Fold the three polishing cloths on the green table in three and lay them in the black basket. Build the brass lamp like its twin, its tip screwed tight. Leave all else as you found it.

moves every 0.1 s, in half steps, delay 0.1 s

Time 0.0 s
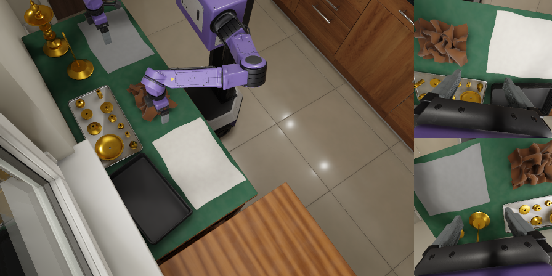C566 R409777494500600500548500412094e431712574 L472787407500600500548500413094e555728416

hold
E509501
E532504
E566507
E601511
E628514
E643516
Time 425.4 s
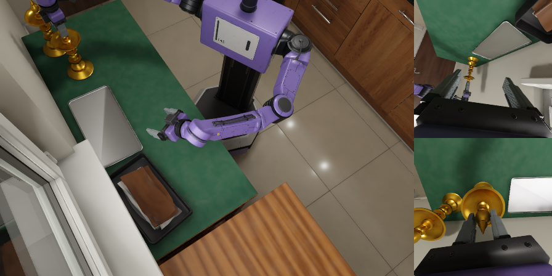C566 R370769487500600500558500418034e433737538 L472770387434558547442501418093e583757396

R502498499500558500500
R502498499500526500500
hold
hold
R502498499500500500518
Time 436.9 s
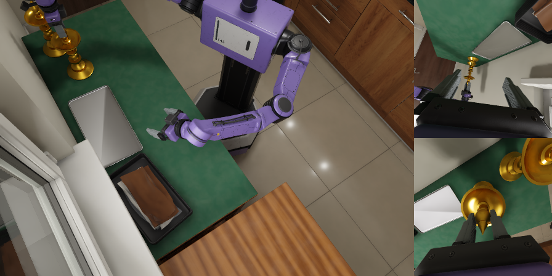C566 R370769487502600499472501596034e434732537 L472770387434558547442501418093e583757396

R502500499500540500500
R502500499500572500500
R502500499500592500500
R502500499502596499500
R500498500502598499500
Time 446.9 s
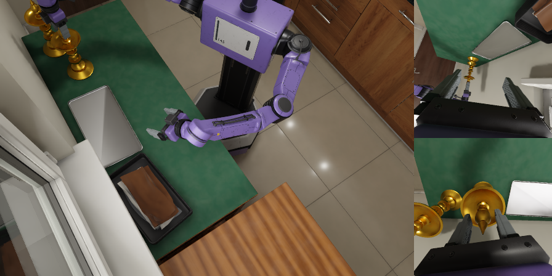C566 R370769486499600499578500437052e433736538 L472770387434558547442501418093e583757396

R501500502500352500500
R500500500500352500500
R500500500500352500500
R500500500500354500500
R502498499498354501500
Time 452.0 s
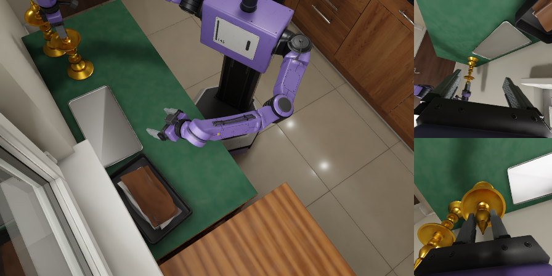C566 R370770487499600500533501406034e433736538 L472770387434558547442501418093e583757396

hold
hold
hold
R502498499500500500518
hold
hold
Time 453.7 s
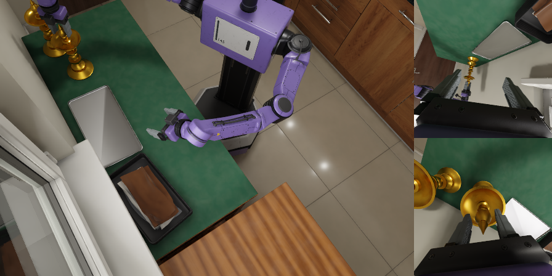C566 R370770486499600498599500488052e434734539 L472770387434558547442501418093e583757396

R502498499500354500500
R502500499500352503500
R500498500498352501500
R501500502500352500500
R501498502500352500500
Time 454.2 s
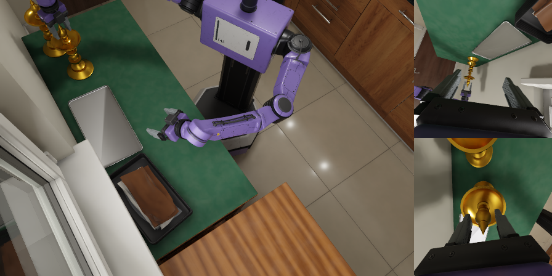C566 R370770486501600498554501584052e434732538 L472770387434558547442501418093e583757396

R500500500500368500500
R500500500498412501500
hold
hold
hold
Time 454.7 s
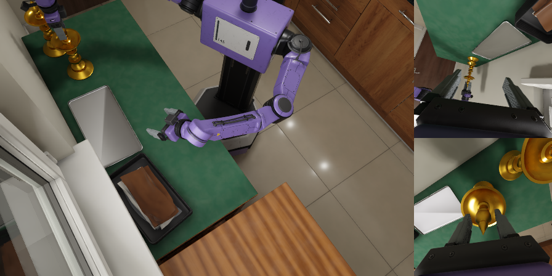C566 R370770486502600499474501596052e435730537 L472770387434558547442501418093e583757396

hold
R500498500500500500492
hold
R500498500500500500492
hold
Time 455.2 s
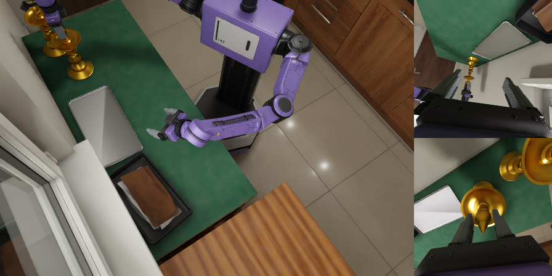C566 R370769487502600499473501596044e435730537 L472770387434558547442501418093e583757396

R502500499500500500492
hold
hold
hold
R500500500500500500492
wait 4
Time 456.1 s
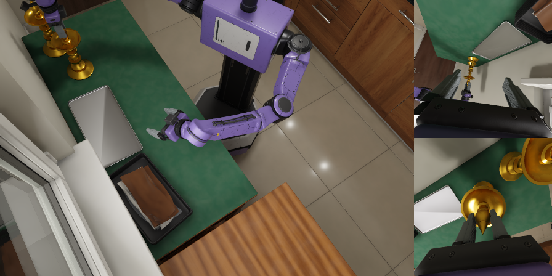C566 R370769487502600499473501596034e435730537 L472770387434558547442501418093e583757396

R502500499500524500500
R502500499500556500500
R502500499502584499500
R500500500502596499500
R501500502502598499500
R501500502500598500500
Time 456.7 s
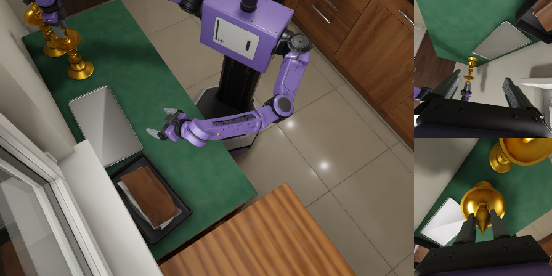C566 R370769487502600499514501599034e434731537 L472770387434558547442501418093e583757396

R500500500500598500500
R500500500500598500500
R500500500500598500500
R500500500500598500500
R500500500502598499500
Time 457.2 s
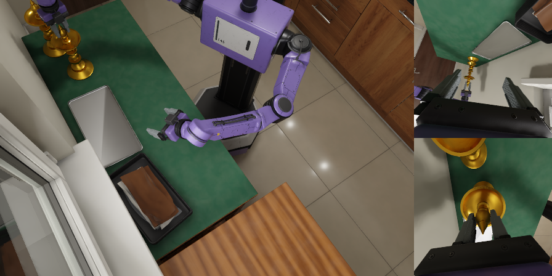C566 R370769487500600498578501563034e434733538 L472770387434558547442501418093e583757396

R500500500502598499500
R500500500500598500500
R500500500500598500500
R500500500500598500500
R500500500500598500500
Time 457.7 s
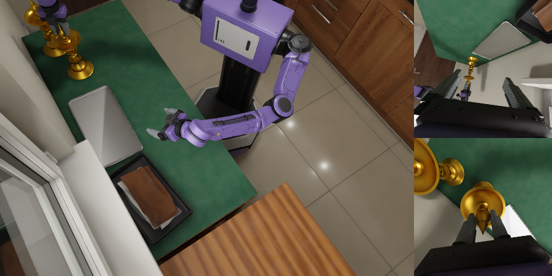C566 R370770487499600499600501493034e434734539 L472770387434558547442501418093e583757396

R500500500500598500500
R500500500500598500500
R500500500500598500500
R500500500500598500500
R500500500500598500500
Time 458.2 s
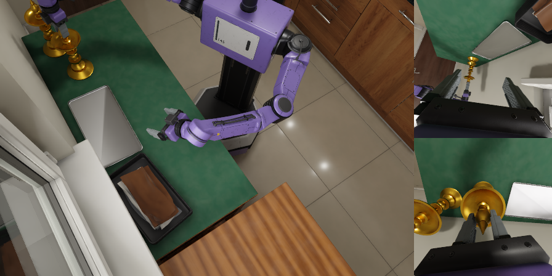C566 R370770487499600500569501427034e433735539 L472770387434558547442501418093e583757396

R500500500500576500500
hold
R500500500500514500500
hold
hold
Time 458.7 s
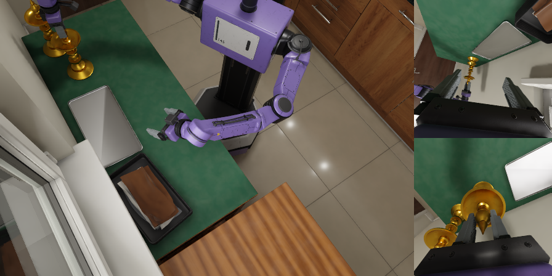C566 R370770487499600500527501404034e433736538 L472770387434558547442501418093e583757396

R500500500500500500518
hold
hold
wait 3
R502500499499500498500
R502500499499500496500
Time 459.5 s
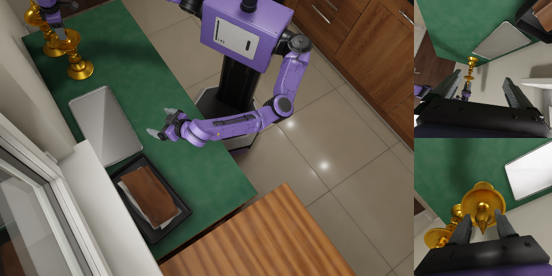C566 R370770487499600500527501404052e433736538 L472770387434558547442501418093e583757396

hold
hold
hold
R501498502500492500500
R501498502500450500500
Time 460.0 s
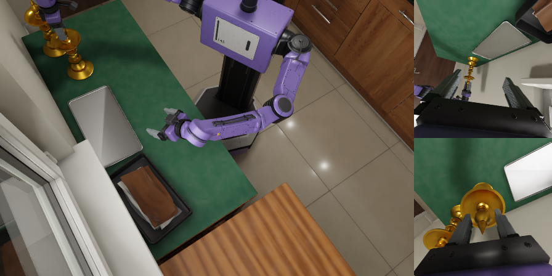C566 R370770486501600500527500404052e433735537 L472770387434558547442501418093e583757396

R500500500498402501500
R500500500498366501500
R500500500498356501500
R500500500500354500500
R500498500500352500500
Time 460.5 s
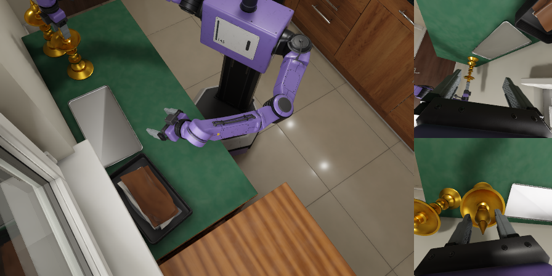C566 R370770487500600500582499442052e433734538 L472770387434558547442501418093e583757396

R500500500500352500500
R500498500500352500500
R500500500498352501500
R500498500498352501500
R501500502498352501500
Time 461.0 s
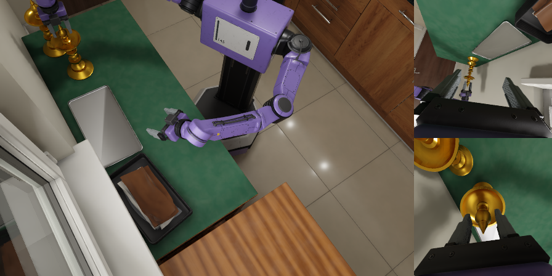C566 R370770486501600500587499549052e434732537 L472770387434558547442501418093e583757396

R500498500500354500500
R500500500501354502500
R500498500498360501500
R501500502498402501500
R501500502500450500500
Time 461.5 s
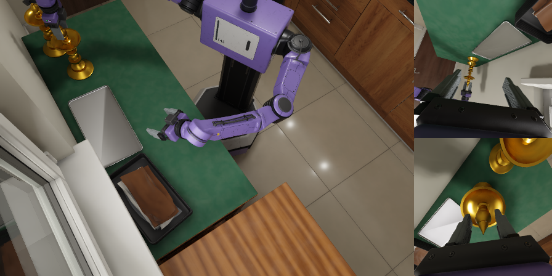C566 R370770487500600500495500600052e435730537 L472770387434558547442501418093e583757396

hold
R500500500500498500500
R502500499
hold
hold
hold
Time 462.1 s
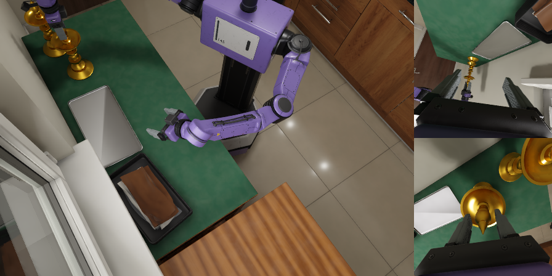C566 R370770487500600500473500596052e435730538 L472770387434558547442501418093e583757396

R500498500500500500492
hold
R500500500500500500492
R500500500
R500500500500500500492
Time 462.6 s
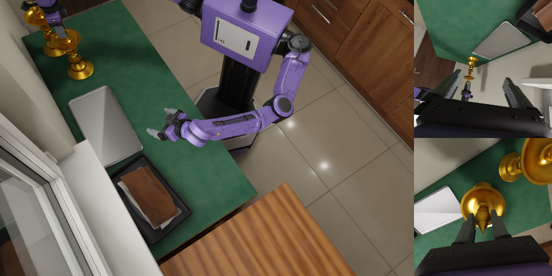C566 R370770487501600500473500596036e435730537 L472770387434558547442501418093e583757396

hold
hold
hold
R500500500500500500492
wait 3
R500500500500518500500
R500500500500550500500
R500500500500580500500
R500500500500594500500
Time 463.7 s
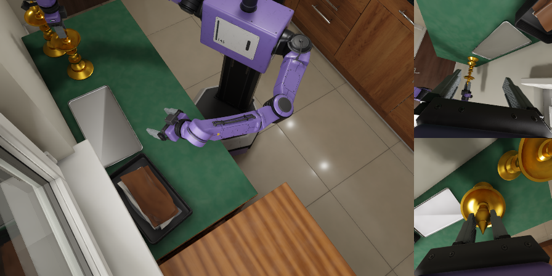C566 R370770487501600500483500599034e435730537 L472770387434558547442501418093e583757396

R500500500500598500500
R500500500500598500500
R500500500500598500500
R500500500502598499500
R500500500502598499500
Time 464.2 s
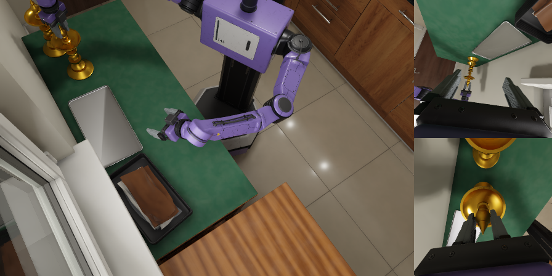C566 R370770487500600500553500585034e434732538 L472770387434558547442501418093e583757396

R500500500502600499500
R502500499500600500500
R502500499500598500500
R502500499500598500500
R501498502500598500500
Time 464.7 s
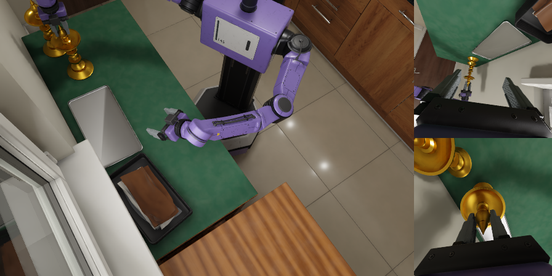C566 R370770487500600500597500526033e434733538 L472770387434558547442501418093e583757396

R501498502500600500500
R501498502500600500500
R502500499500598500500
R500500500500578500500
R500500500500556500500
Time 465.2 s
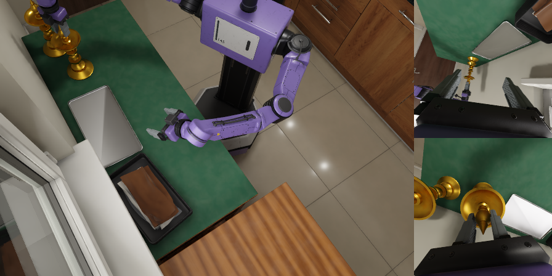C566 R370770487500600500589500454033e434734538 L472770387434558547442501418093e583757396

R500500500500538500500
R500500500500534500500
R500500500500490500500
hold
hold
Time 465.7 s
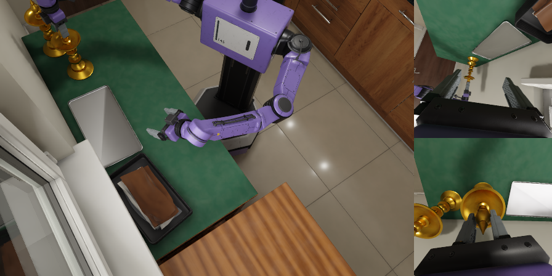C566 R370770487500600500571500430033e433734538 L472770387434558547442501418093e583757396

hold
hold
R500500500500500500519
hold
hold
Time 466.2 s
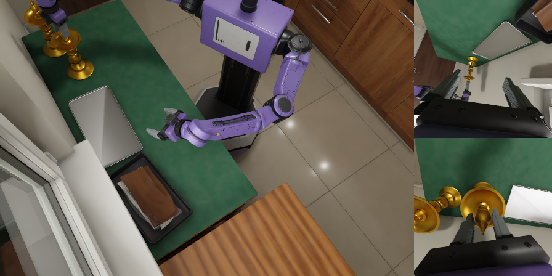C566 R370770487500600500578500437052e433734538 L472770387434558547442501418093e583757396

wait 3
R500498500500476500500
R500500500500430500500
R503500500500390500500
R503500500500368500500
R502498499498364501500
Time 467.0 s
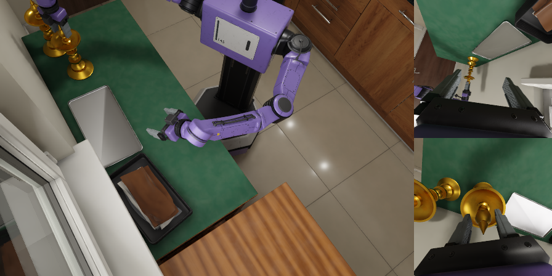C566 R370770487500600500594500466052e434734538 L472770387434558547442501418093e583757396

R500498500498386501500
R500500500500432500500
hold
R500500500
R500498500500500500500
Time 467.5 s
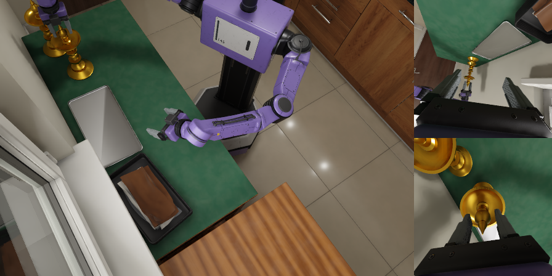C566 R370770487500600500593500536052e434733538 L472770387434558547442501418093e583757396

hold
hold
hold
R500500500500500500492
hold
hold
